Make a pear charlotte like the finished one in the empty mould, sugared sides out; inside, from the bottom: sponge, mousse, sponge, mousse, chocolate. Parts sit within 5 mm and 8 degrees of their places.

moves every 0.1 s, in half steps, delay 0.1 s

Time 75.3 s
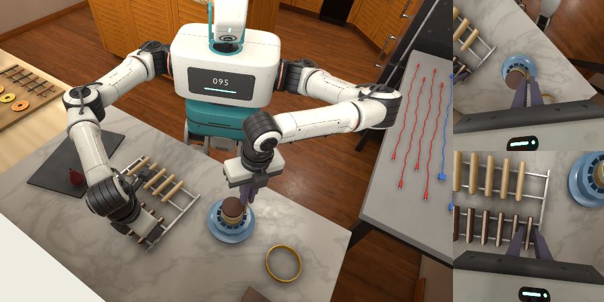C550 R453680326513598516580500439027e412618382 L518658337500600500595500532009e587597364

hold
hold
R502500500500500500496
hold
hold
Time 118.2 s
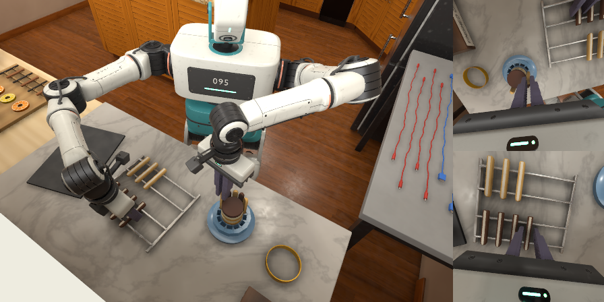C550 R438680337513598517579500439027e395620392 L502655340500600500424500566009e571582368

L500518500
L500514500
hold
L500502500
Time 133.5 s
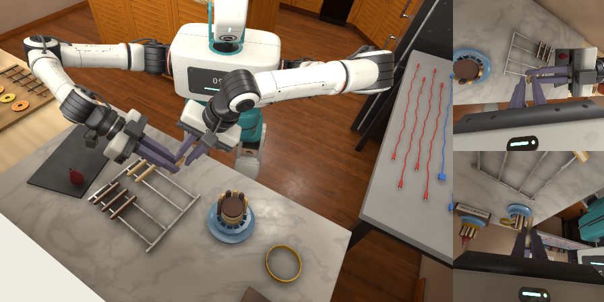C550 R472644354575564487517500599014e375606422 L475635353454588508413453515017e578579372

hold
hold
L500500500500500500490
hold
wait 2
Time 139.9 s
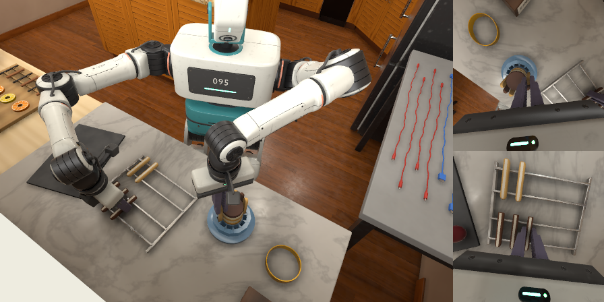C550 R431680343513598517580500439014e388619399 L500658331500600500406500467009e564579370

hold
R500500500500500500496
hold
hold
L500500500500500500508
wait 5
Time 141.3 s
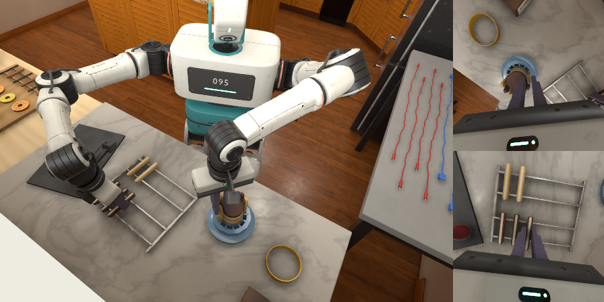C550 R431674343513598516578500438014e388618399 L500657331500600500406500467017e564579370

R524438504508574499500e497468510 L498474502
R531462507510588497500 L498468502500502500500
R533480509515594495500 L493464505500504502500
R533484509517596492500 L489462513501508508500e507486511
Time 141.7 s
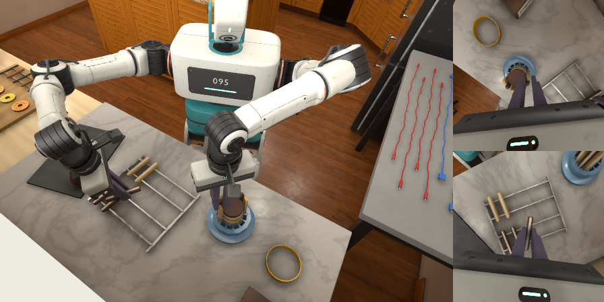C550 R436662344522597512532504405014e387611401 L500651331499600500405499468017e564577371

R535484509521596490500 L482464518503512512500
R535484509525596490500 L478466524502516516500
R533484507527594491500e486490523 L475468526502518518500
R533484509529594489500e486488523 L475470528500518518500
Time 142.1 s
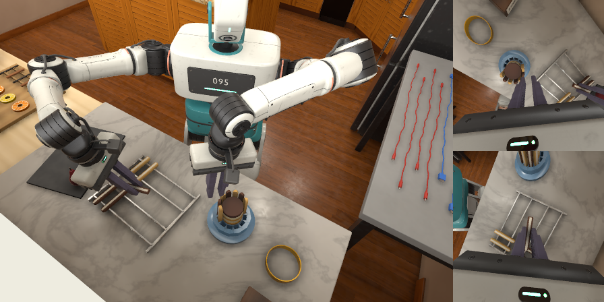C550 R444659346535593507462521410014e384611405 L496643336489599502403490478017e567575373

R533484509533592487500e486492523 L475470530500518518500
R533484509536592485500e486494523 L473470530500520518500
R533482507538590484500e486494525 L473470528500520520500
R533482509542588482500e488494523 L473468528498518520500
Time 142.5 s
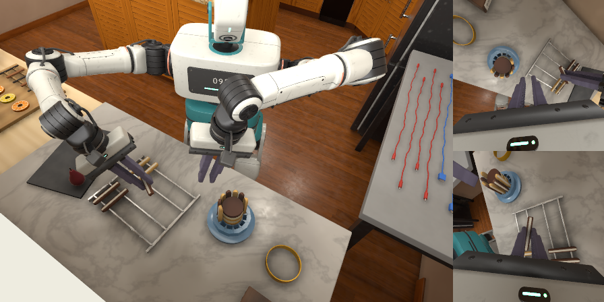C550 R451655348547588501418544463014e381609410 L490637342476597504403476492017e572574374

R533482509546586480500e490494519 L475468528498518520500
R533482509548584481500e490492521 L475468528498518520500
R533482509548582479500e490492521 L473470526498516520500
R533484509552580477500 L475472526496516518500
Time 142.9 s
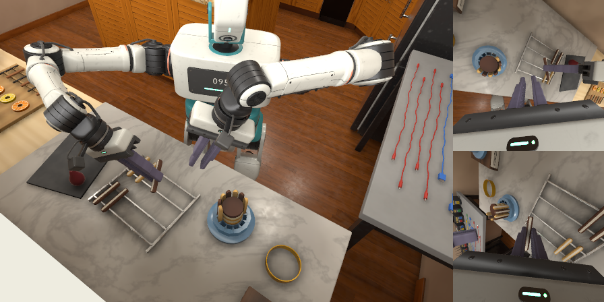C550 R459651350558581496425556535014e379607415 L484630348462592506408462506017e577575375

R533482509554578477500 L476482522497514514500
R533482509557576475500 L478498516499508510500
R533482509561574474500 L483512510499504506500
R531482509563570472500 L485518507500502504500
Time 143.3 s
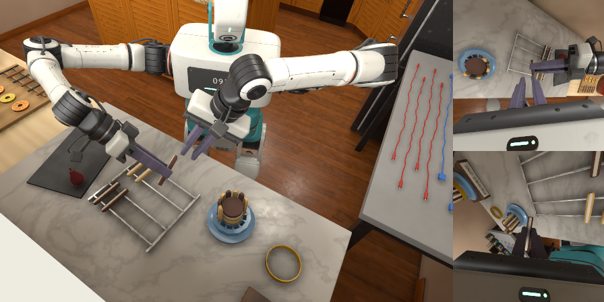C550 R466647352568572490472538588014e377606419 L479627352454589508412454514017e579576374

R527484509557560475500 L490518503
R522488506544546480500e496488516 L490520501
R514492505527528489500 L490520501
R504496502511510495500 L490518501
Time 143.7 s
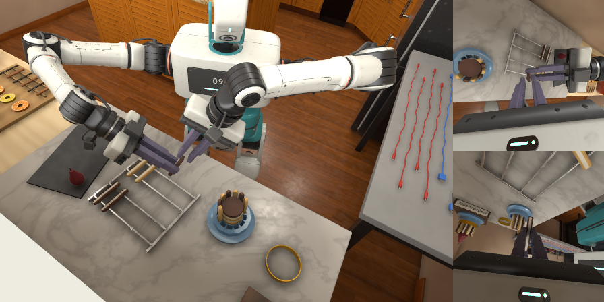C550 R472644354575565487515503599014e376604422 L477631353454588508413453515017e579578373

L492516501
L494512501
R500500500500500500500 L496508502
hold
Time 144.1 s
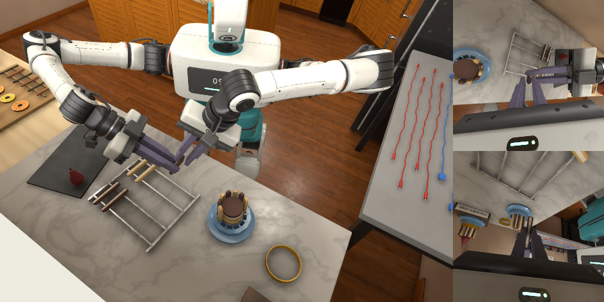C550 R472644354576564487517500599014e375604423 L475634353453588508413453515017e578578372

hold
hold
L500500500500500500490
hold
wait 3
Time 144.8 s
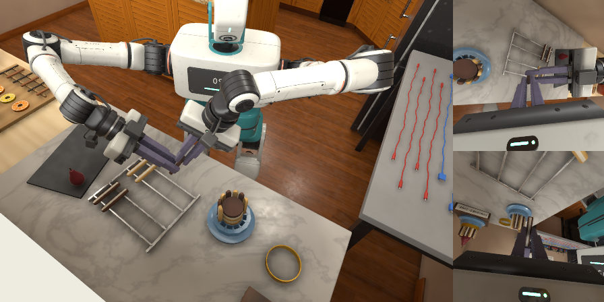C550 R472644354576564487517500599014e375604423 L475635353453588508413453515009e577579372

hold
hold
hold
R500500500500500500513
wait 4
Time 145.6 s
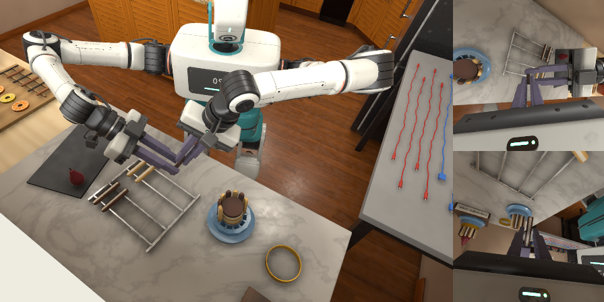C550 R472644354576564487517500599027e376604423 L475635353453588508413453515009e578579372

hold
R490490501 L504498498
R469474505 L510494497
R461474510485486507500 L516490498
R465490513462460518500 L523486494500498498500
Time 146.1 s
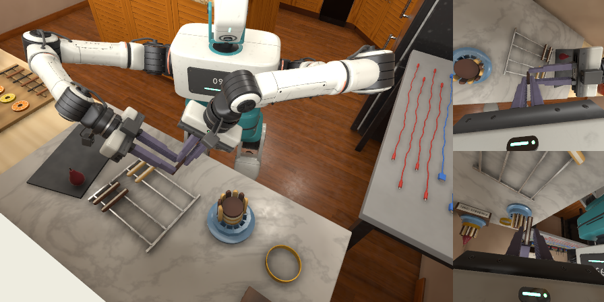C550 R469641355576564487517500599027e375604425 L476634353453588508413453515009e578579372

R473506513447442525500 L528486485505490492500
R479514512443436525500 L529492475509480487500
R481518512443432525500 L525498468512472483500
R481518512443430525500 L526500464510466479500
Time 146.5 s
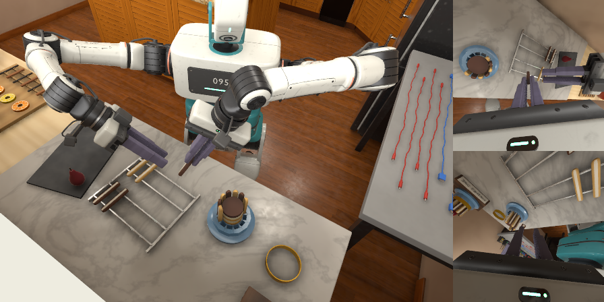C550 R462641357569571491477534591027e374605425 L482632350457590508410457506009e580577373

R481518512448428523500 L526500462510464479500
R483518514450426521500e503500492 L526498462508464481500
R483518512452424519500e503498494 L526500462508464481500
R481518512454422520500 L526500462506464480500
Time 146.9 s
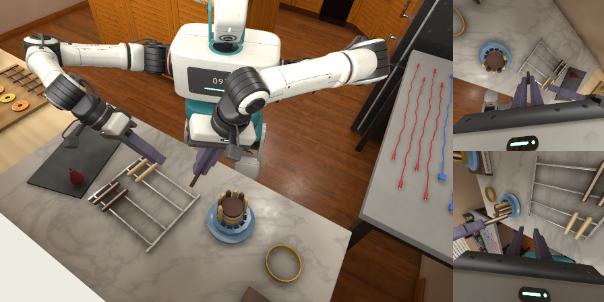C550 R458645360560580495430555545027e374606423 L487632342470595505407471479009e573574375

R481516512456422518500 L526500462504464480500
R483516512458420518500 L526498462504464480500e457488508
R483516514460418516500 L526498462504462480500
R481518514464416515500 L526498462502462480500
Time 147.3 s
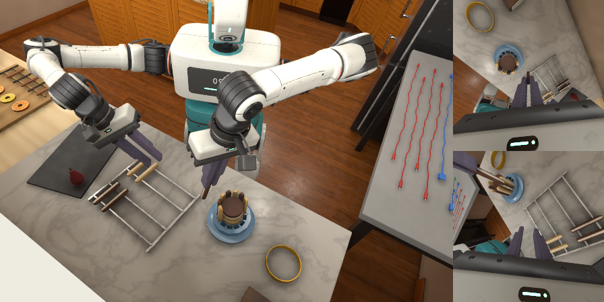C550 R454649363550587500415549478027e375607421 L493631334483598503413486452009e565572376

R481518512467416513500 L526504464500464482500
R481516512469414513500e505500488 L526510464498464482500
R483514514471414511500e505498490 L523522474497472486500
R481516512473412509500e508504485 L515534491499486492500
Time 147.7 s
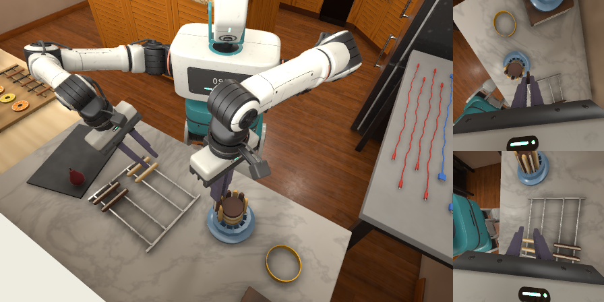C550 R450653366539592505446527421027e376609418 L499632326496600501429498429009e557573375

R481516512477410510500e508508485 L510542501498494496500e517512488
R481516512479410508500e508506485 L506542505e526514484
R483516512483410506500 L506542505e521510490
R481516514485410505500 L503540506
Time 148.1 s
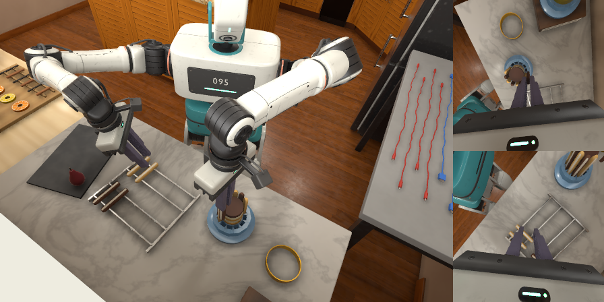C550 R446656368527596510508508401027e377610415 L502640325500600500435500424009e559575373

R481522514487410505500 L506538505
R483534514490412503500 L506534505
R489548511494432501500 L506528505
R495560508498466500500e496518502 L504522502
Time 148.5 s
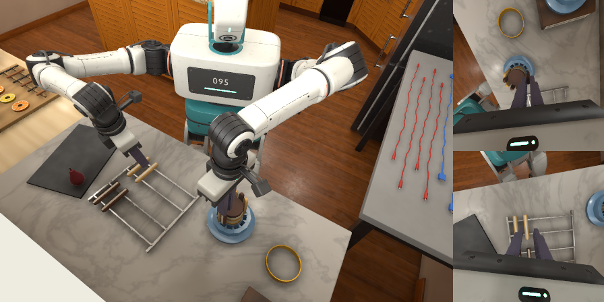C550 R441662372516598515569500427027e379613412 L503649326500600500435500424009e562576372

R500550504500488500500e496512504 L504514502
R500524502 L502508500
R500506500
R500502500
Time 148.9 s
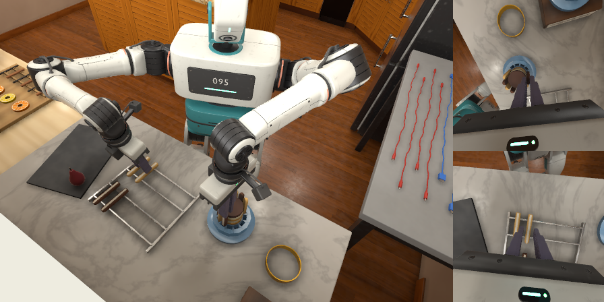C550 R441671373513598517580500440027e378616412 L503652326500600500435500424009e563577371

L500500502
hold
hold
R504518502 L500500502
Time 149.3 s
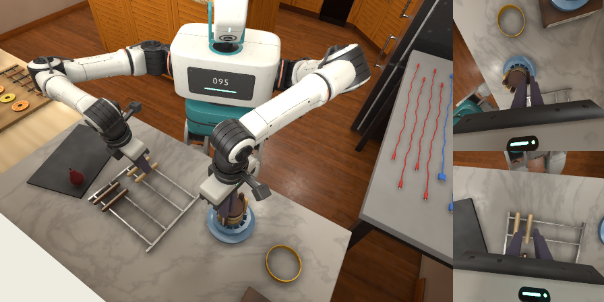C550 R441671373513598517580500439027e378616412 L503652326500600500435500424009e563577371

R507538507 L497502506500502502500
R507540507500502502500 L497504506
R504530504 L500506502500500500500
R502518504498500500500 L500510500
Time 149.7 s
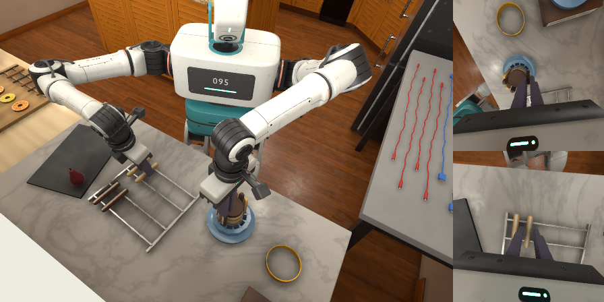C550 R442678374512598517579500439027e378619412 L503653327499600500434500425009e564577371

L500512500
L500508500
hold
hold
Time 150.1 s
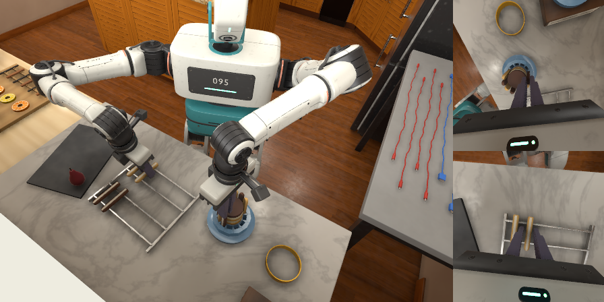C550 R442680374512598516579500439027e377620413 L503655327500600500434500425009e564577371

hold
R500500500500500500483 L500508500
L500516500
L500518500
L500514500
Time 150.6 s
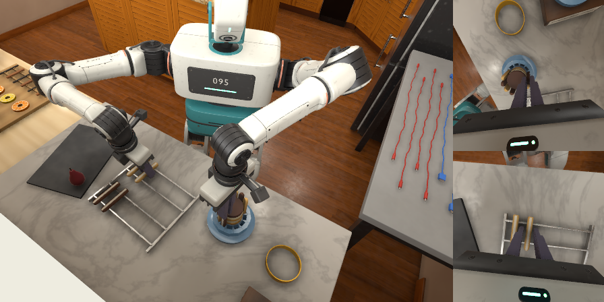C550 R442680374512598516579500439027e377620413 L503657327500600500434500425009e564578371

L500508500
hold
hold
R500500500500500500496
hold
hold
L500500500500500500508
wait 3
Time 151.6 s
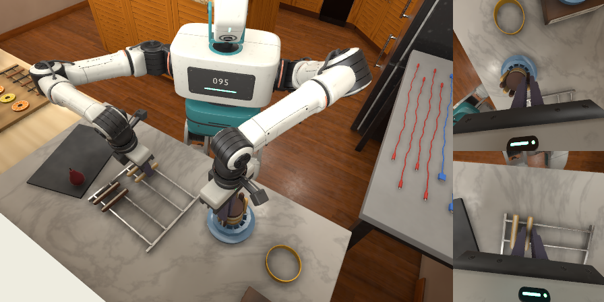C550 R442680374512598516579500439014e377620413 L503659327500600500434500425009e564579370

hold
hold
R500484498 L500496500
R498456498 L500490500
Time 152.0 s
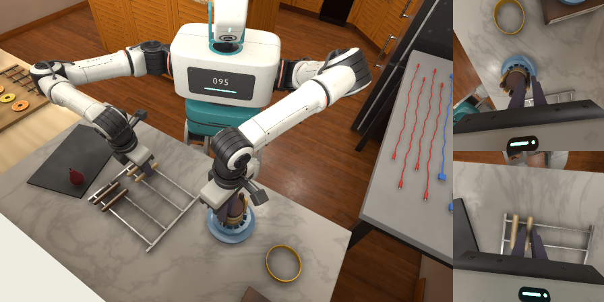C550 R442680374512598516579500439014e377620413 L503659327500600500434500425017e564579370

R503434494502518500500 L500482500
R509426489504548498500 L500476500
R517438486508572497500e501468506 L498470502500502500500
R522462484512588497500 L496464504500504502500
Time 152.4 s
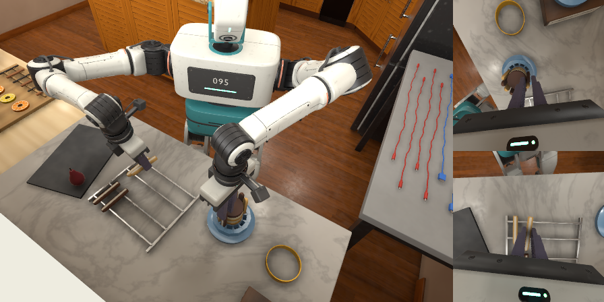C550 R443667373515598515568500426014e378615413 L503655327500600500434500425017e564578371

R524480484515594495500 L491460509499512506500
R526486484517596494500 L484462519501522510500
R526486484521596492500 L477466526503530514500
R524484484523596490500e492490517 L473470530500534516500
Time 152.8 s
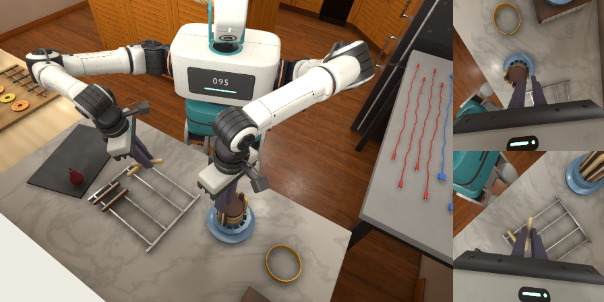C550 R448661369527596510505509401014e378612414 L501647330495600500427497431017e566576373

R524484484525594490500 L473474530498534516500
R525482486529592489500 L473472530498534518500
R526484484533592487500 L473472530498534518500
R524484484536592485500 L473474530496532518500
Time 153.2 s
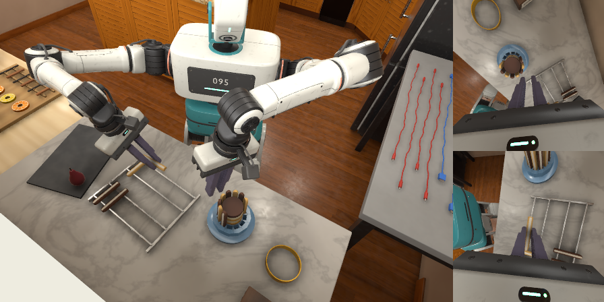C550 R454657366540592505441529425014e377610417 L495640336483599502413486452017e571576373

R524484484538590484500e494490516 L473474530496532518500
R524482484540588482500 L473472530494534518500
R524482484544586482500 L473472530494532518500
R524482484546584480500 L473472530492532517500e516502502
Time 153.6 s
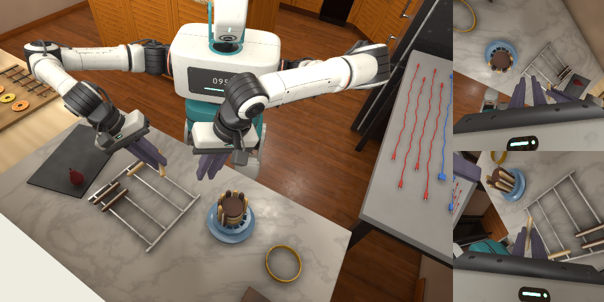C550 R459654362552586499415551490014e376608419 L489634343471596504407473477017e575577373

R524482484548582479500 L473472530492532517500e516502502
R523482486552580477500 L473472530492530519500e516506500
R524482484554578477500 L475480526492528517500
R524484484557576475500 L476488522490524515500
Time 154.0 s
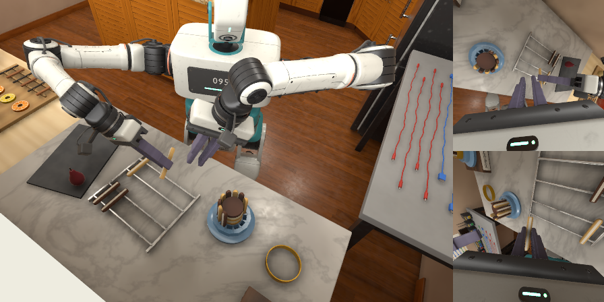C550 R464650359562578494439553559014e375607421 L483628349460591507409460501017e579577373

R523482486559572474500 L476500518493516509500
R521482486561570472500e501488506 L483512510497508506500
R519484486557560475500 L487520505
R517488490544546482500 L488522501
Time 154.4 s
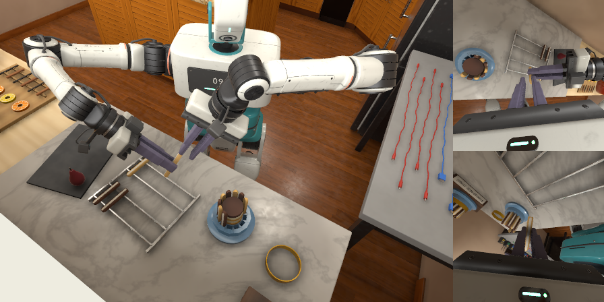C550 R469646356572569489493523597014e375606422 L478628353454588508413453515017e580579372

R509492493527528489500 L488522503
R502496498 L490520503
R500500500502502498500 L492518501
L492514499
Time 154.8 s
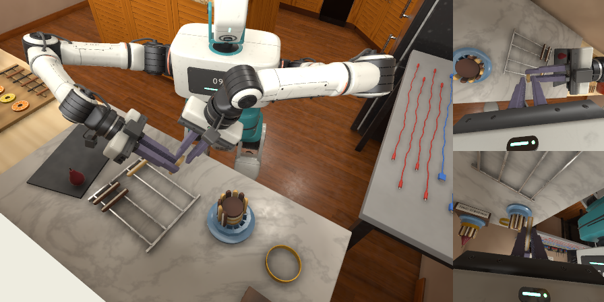C550 R471644354576564487517500599014e375605423 L476633353453588508413453515017e578580371

L494510499
hold
hold
hold
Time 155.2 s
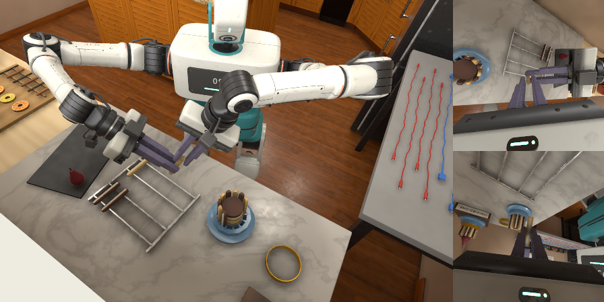C550 R472644354576564487517500599014e375605423 L474635353453588508413453515017e577581370

L500500500500500500490
hold
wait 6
R500500500500500500513
hold
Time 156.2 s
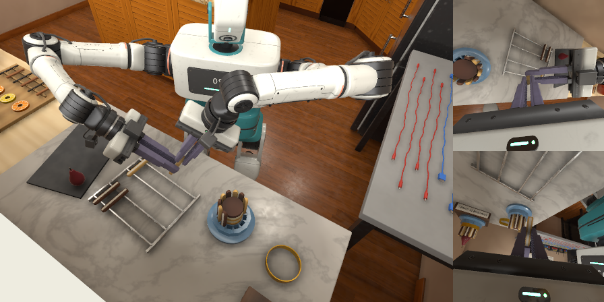C550 R472644354576564487517500599014e375605423 L474635353453588508413453515009e578581370

hold
hold
R490490503 L506496501
R469474505 L512492499
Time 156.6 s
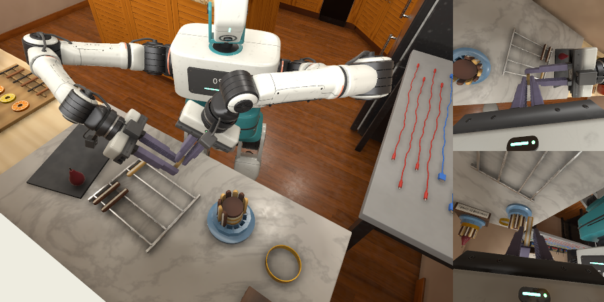C550 R471644354576564487517500599027e375605423 L475635353453588508413453515009e577581370

R457474504485486507500 L521488494502496498500
R456490500462462516500 L529486487505490494500
R460506496447442525500 L534488477509478491500
R464514495443434527500 L533494469513466485500
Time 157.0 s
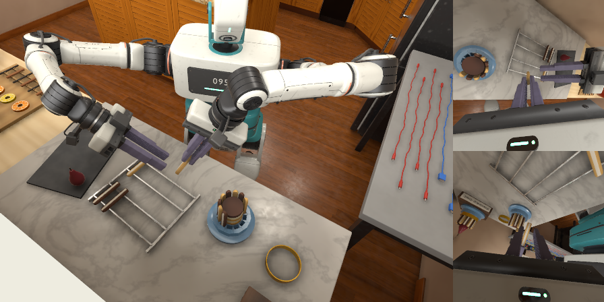C550 R462640355573568488497520598027e374606426 L480632351455589508411455509009e580581371

R467518493443432525500 L531500467516458481500
R467520493446430523500 L527500466516456481500
R468518495446428523500e508500483 L527500466514456481500
R468516495448426523500e508498485 L530500465514454481500
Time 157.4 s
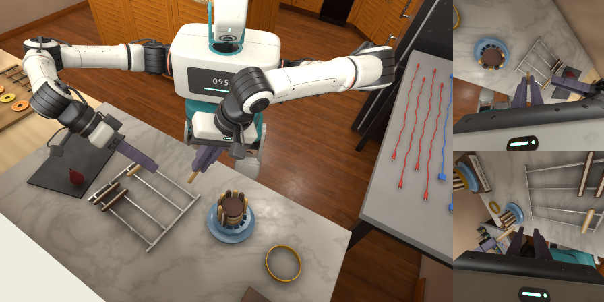C550 R455644353564577494445551566027e375607422 L487632344465593506409467475009e578577373

R467516493452426521500e508502483 L530500465512454481500
R467518493454424520500e508504481 L530500465510454481500
R469518493456420518500e508506481 L530500465508454483500
R468516495458418516500e508506483 L530498465508452483500
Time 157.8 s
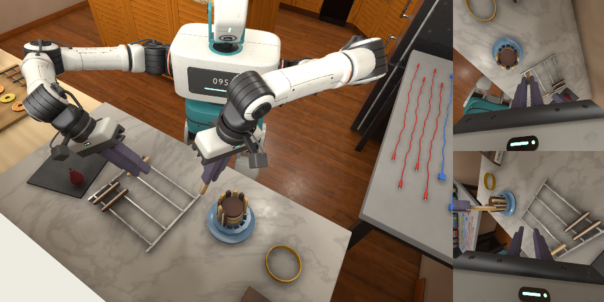C550 R448648352554584498416554504027e376608418 L493632336476597504420483442009e572574374

R468518495460418516500e510502481 L530498465506452482500
R467518493462418516500 L529500467504454482500
R467516493466416515500 L530500465504454484500
R466516495469414513500 L530500465502452484500
